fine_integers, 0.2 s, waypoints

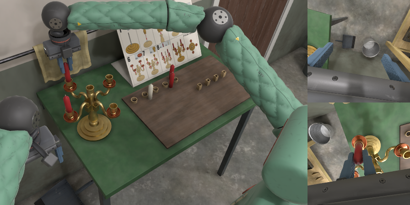R 840 217 264, -1 0 -100, -6 -100 0, 18. L 498 470 297, 0 0 -100, 0 100 0, 110. Base. Camera 21 532 1019, 50 -46 -74, -62 -78 7
84049,21709,26377,-31387,948,193,1805,49835,47043,29721,6,-31398,11,11000,0,0,0

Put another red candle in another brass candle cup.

83900,21672,25340,-31433,930,345,846,49869,47060,29693,6,-31394,-3,11000,-2,-1,0
